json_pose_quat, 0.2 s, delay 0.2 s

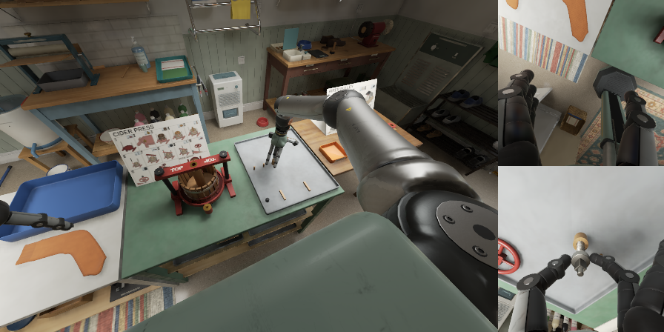R 645 -419 903, 1 0 -100, -67 74 0, 26, tips 0 -23 145, 23 103 129, 0 20 146, -23 101 131. L 406 388 1218, -6 20 -98, 24 -95 -21, 126, tips 0 76 145, 23 -74 147, 0 -74 147, -23 -74 147. Base. Head -24 52. Camera 139 -16 1594, 55 -26 -79, -41 -91 1
{"right": {"position": [0.645, -0.419, 0.903], "rotation": [0.002, -0.362, 0.932, -0.001], "gripper": 0.026, "thumb": [0.000, -0.023, 0.145], "index": [0.023, 0.103, 0.129], "middle": [0.000, 0.020, 0.146], "ring": [-0.023, 0.101, 0.131]}, "left": {"position": [0.406, 0.388, 1.218], "rotation": [0.105, -0.987, -0.121, 0.016], "gripper": 0.126, "thumb": [0.000, 0.076, 0.145], "index": [0.023, -0.074, 0.147], "middle": [0.000, -0.074, 0.147], "ring": [-0.023, -0.074, 0.147]}, "base": [0.000, 0.000, 0.000], "head": [-0.418, 0.907]}

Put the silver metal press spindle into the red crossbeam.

{"right": {"gripper": 0.008, "thumb": [0.000, -0.010, 0.141], "index": [0.023, 0.098, 0.133], "middle": [0.000, 0.001, 0.139], "ring": [-0.023, 0.098, 0.133]}, "left": {"position": [0.405, 0.388, 1.218]}}
